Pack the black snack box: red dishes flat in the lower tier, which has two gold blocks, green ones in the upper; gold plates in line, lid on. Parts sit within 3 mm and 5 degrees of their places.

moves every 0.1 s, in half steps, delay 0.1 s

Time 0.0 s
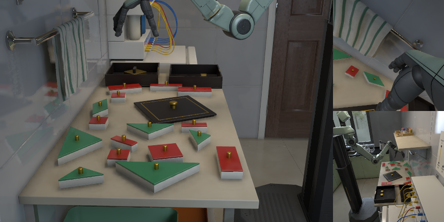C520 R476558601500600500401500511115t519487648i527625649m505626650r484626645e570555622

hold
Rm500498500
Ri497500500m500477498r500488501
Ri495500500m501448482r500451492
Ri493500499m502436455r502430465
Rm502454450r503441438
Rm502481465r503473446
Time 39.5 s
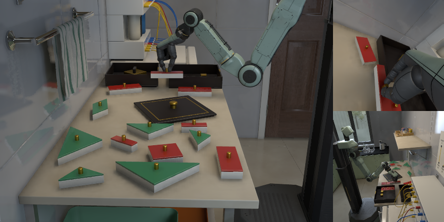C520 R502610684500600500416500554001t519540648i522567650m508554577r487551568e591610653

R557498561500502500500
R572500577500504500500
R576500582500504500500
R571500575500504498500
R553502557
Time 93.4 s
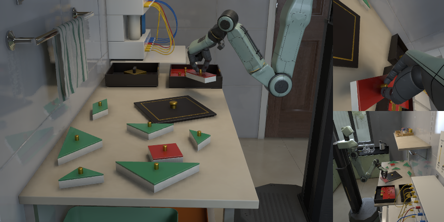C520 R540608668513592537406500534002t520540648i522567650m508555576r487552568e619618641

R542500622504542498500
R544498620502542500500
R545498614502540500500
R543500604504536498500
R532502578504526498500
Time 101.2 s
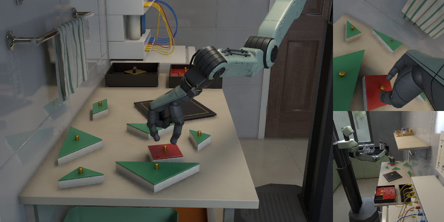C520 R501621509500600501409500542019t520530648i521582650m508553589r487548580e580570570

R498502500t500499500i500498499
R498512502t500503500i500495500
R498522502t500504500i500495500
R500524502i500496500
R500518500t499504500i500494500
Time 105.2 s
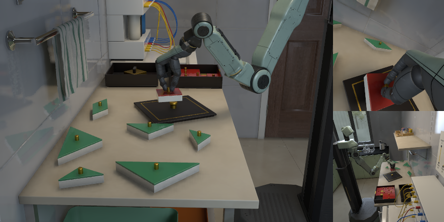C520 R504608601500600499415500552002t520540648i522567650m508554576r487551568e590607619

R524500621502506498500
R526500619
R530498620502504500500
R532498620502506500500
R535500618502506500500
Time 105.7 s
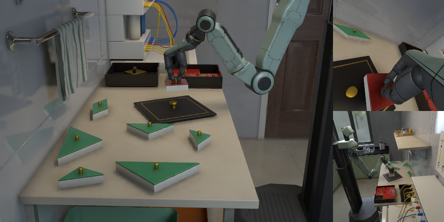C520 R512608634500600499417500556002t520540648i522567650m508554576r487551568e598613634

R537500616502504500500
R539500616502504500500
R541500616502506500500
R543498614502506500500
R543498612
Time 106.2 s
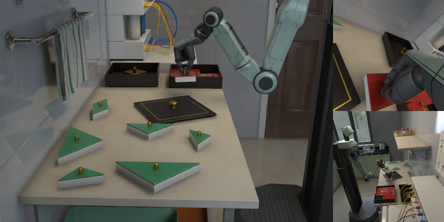C520 R523608667500600499420500560002t520540648i522567650m508554576r487551568e606615645

R543498608502504498500
R543500606502506498500
R545500606502506500500
R547498606502504500500
R549498606502504500500
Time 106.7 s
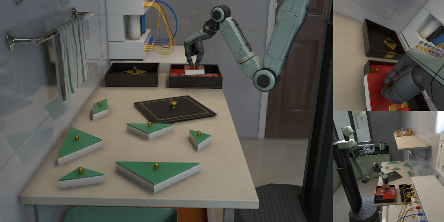C520 R534608695500600499422500562002t520540648i522567650m508554576r487551568e610616653

R551498609502504500500
R553498607502504498500
R551498601502504498500
R546500588502504500500
R535502566
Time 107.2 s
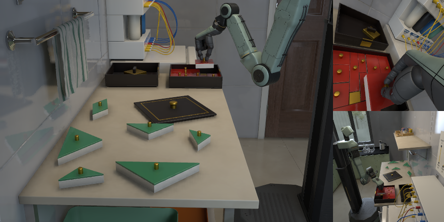C520 R550608727500600500424500565002t520540648i522567650m508554576r487551568e612614665

R522506539
R509508518
R502508504500502500500
hold
hold
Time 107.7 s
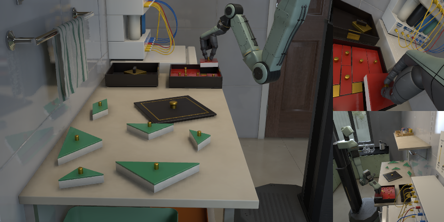C520 R555610738499600500425500566002t520540648i522567650m508554576r487551568e613613669

R500498500502500498500
R498500500506498500500
R496504500508498502500
R498510498506498502500
R500516500
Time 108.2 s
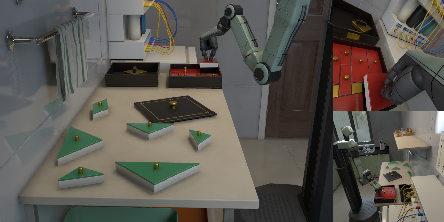C520 R555611738499600503425497566002t520540648i522567650m508554576r487551568e614614667

R506524506
R510528510
R508524506
R502518502
R500514500
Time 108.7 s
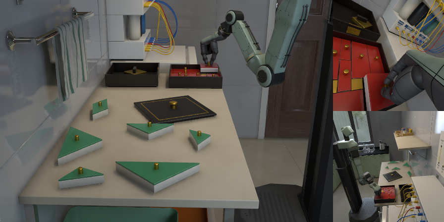C520 R556617739499600504424496565002t520540648i522567650m508554576r487551568e617615664

R500510500
hold
hold
hold
R500508498
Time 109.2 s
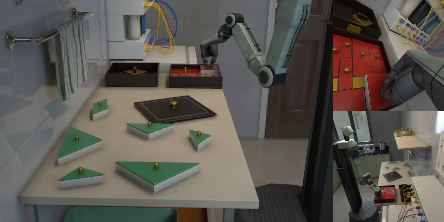C520 R556619739499600504424496565002t520540648i522567650m508554576r487551568e618615662

R502518498
R502520498500502502500
R500518498
R500512500500500500500
R500506500
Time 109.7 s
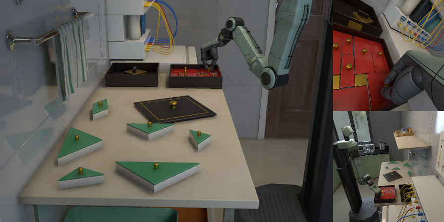C520 R556624739498600504425496566002t520540648i522567650m508554576r487551568e620616659

R500502500
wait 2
R500500500t501504499i501496499
R500502500t500499500i500499500
Ri500501500
R500498500t500499500
R500490500t500499500i500501500
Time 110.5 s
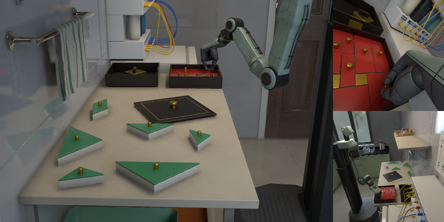C520 R556625739498600504425496566004t519538648i522568651m508554576r487551568e620616659

R500476498t500499500i500501500
R496460494500502500500t500495500i499505500m500500501r500500501
R489452485498508502500t500492500i498511499m500501504r500498505
R469466469496518504500t500489500i498514499m500499508r500497508
R446486453494528504500t500489500i498514500m500496507r500498508
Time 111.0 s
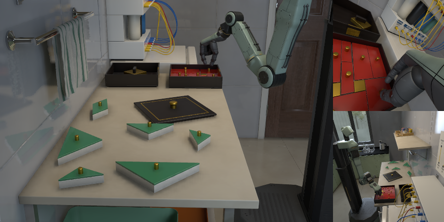C520 R554616737497600503428495569014t519532648i521575650m508555579r487550571e617615662

R422498452492534504500t500489500i499512500m500498507r500499506
R406500460492536506500t500489500i499511500m500499504
R391500473494536508500t500488500i500511500r500500502
R381500484494536510500t500488500i500511500m500501503
R374500494494534510500t500493500
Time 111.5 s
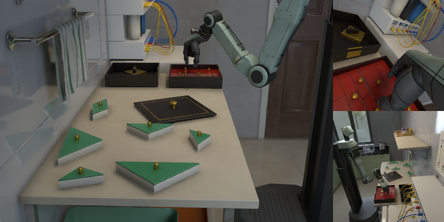C520 R533615727493600499452498588037t519516648i519593650m508552587r487548579e606614661

R374500502496530508500t500498500
R375498510498528508500t500501500
R379498518498526508500t500502500
R387500521498522506500
R395500523500518506500
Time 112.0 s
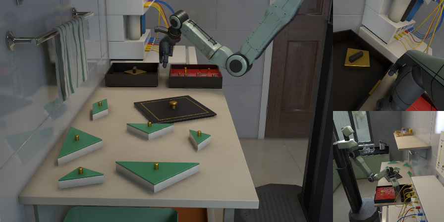C520 R494615728485599497482500598047t519511648i519601650m508553590r487548579e582603666

R403500523500516508500
R413500524500516506500
R419498524500514506500
R429500523502512506500
R443504519502510504500
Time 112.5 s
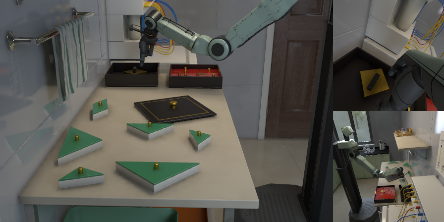C520 R469615734481598499497500600047t519511648i519601650m508553590r487548579e562586671

R463508514500506504500
R484510509
R498510504
hold
hold
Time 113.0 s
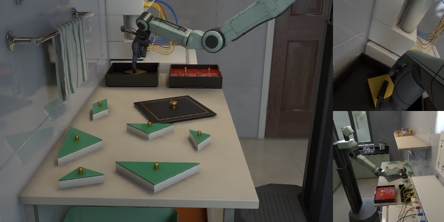C520 R461617737479598500501500600047t519511648i519601650m508553590r487548579e555578673

hold
hold
R502518502
R502534504
R502536502
R500528500
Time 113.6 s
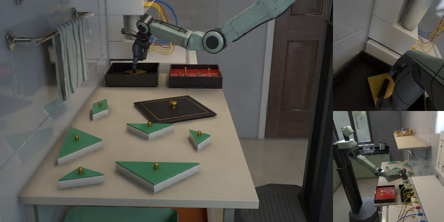C520 R462621737479598500501500600047t519511648i519601650m508553590r487548579e556579673

R500518500
R500508500
hold
hold
hold
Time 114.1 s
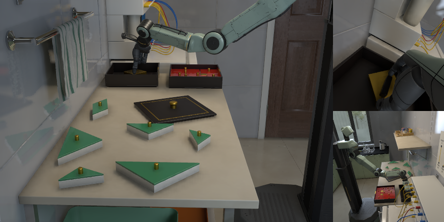C520 R462625737479598500501500600047t519511648i519601650m508553590r487548579e556579673

Rt500505500i500496500
R500498500t500506500i500495500
Ri500495500
R500500500t500505500i500495500
Rt500504500i500495500
Rt500504500i500495500
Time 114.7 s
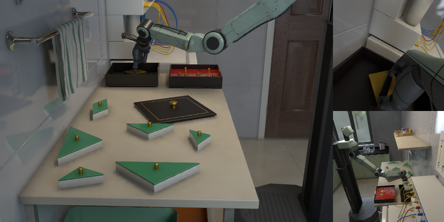C520 R462625737479598500501500600036t519518648i519594650m508553590r487548579e556579673

Rt500499500i500495500
Ri500499500
Rt501509499i501491499m500500498r500500499
Rt502521497i503481496m500499496r500500497
Rt502529494i504473493r500500496
Rm500500496
Rt502529494i503472493m500500496r500500497
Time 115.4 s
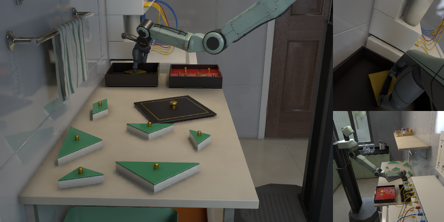C520 R462625737479598500501500600031t519521648i520589650m508552586r487548577e556579673

Rt502528494m500500496r500500497
Rm500500496r500500497
Rm500500496r500501497
hold
R500498500i504473493m500500497r500501497
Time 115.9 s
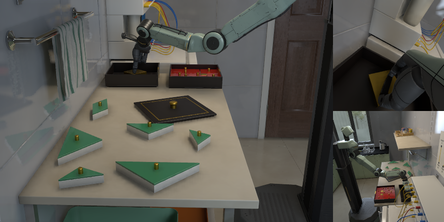C520 R462625737479598500501500600030t519521648i519588649m508552581r487548572e556579673

R500488500
R502474500m500501498r500501498
R510446498
R522424493t503529494m500502499r500502499
R543420488
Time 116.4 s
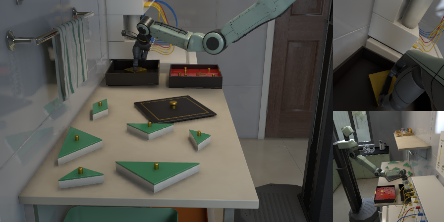C520 R463620737479598501501500600031t519521648i519588649m508553577r487550569e557580673

R559430487498502498500
R575452486498502498500
R589474482
R603490481
R609494483
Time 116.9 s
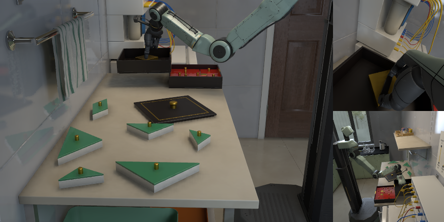C520 R480605733479598501502499600032t519521649i519588649m508554576r487552568e565590670

R611496485
R613498487498502498500
R615498491
R614498497
R612498503498502500500
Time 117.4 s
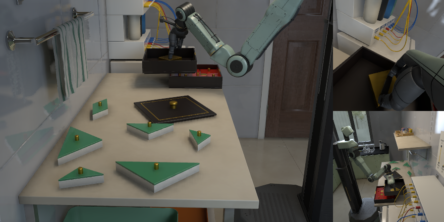C520 R510605729479598502503499600032t519521649i519588649m508554576r487552568e585604666

R608498511
R591498516
R565500515
R539504512
R518508507
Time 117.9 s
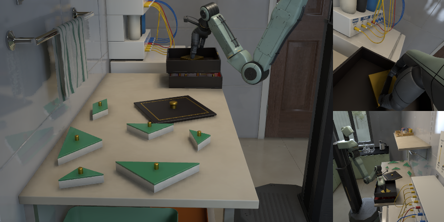C520 R536605732478598502503499600032t518521649i519588649m508554576r487552568e600611664

R506508502
R502504500498502498500
R502502500
R500500500498500500500
R500500498
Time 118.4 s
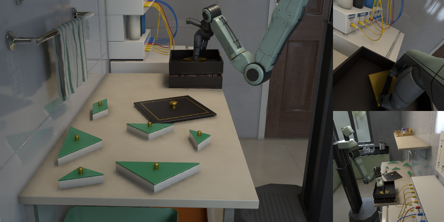C520 R538608733480598501504499600032t518521649i519588649m508554576r487552568e602612663

hold
hold
R504494504498500498500
R506494508498502496500
R506498506500502496500
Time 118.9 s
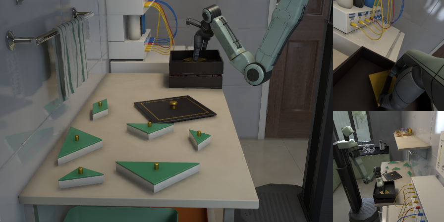C520 R538608732480598501504500600032t518521649i519588649m508554576r487552568e602612663

R502502502
R500502498
R500502498
R496500496
R494500494
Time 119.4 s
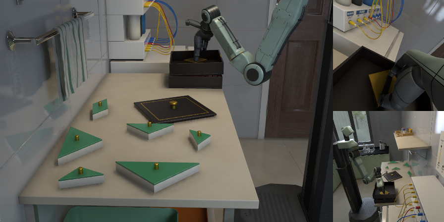C520 R539609734482598502505499600032t518521649i519588649m508554576r487552568e602612663

R492498492498500502500
R492498492
R498500496496500502500
R502504498496500504500t505528494i504473494r500500499
R502506500496500504500
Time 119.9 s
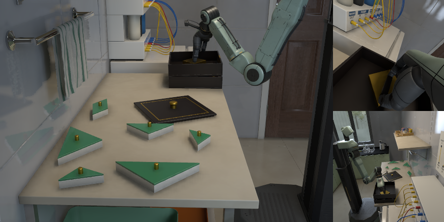C520 R538610732481598501505500600031t518521649i519589649m508554576r487552568e602612663

R504506502496500504500
R506506502496500502500
R506504502496500502500
R504500502
hold
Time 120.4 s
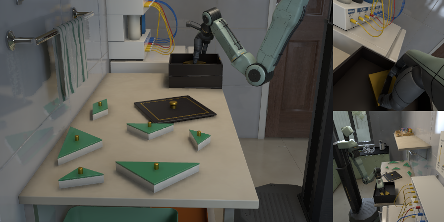C520 R538612733478598498504503600032t519521649i519589650m508554576r487552567e604613662

hold
R500502500500500500500t503522496i503479496
R500504500t501507499i501493499
Rt500499500i500501500
hold
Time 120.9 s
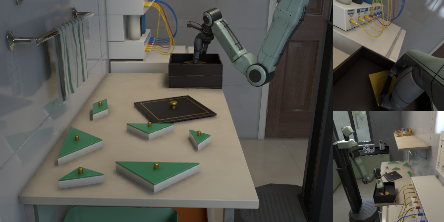C520 R539612733478597499504502600033t519520649i519589650m508554576r487552567e605613662

R500502500i500501500
R500500500t500500499i500501500
R500492500t500498500i500503500
R498480498t500494500i500507500m500499504r500499504
R494462492500496498500i500508500m500498508r500498506
R487454479500490498500t500497500i500505500m500498509r500499506
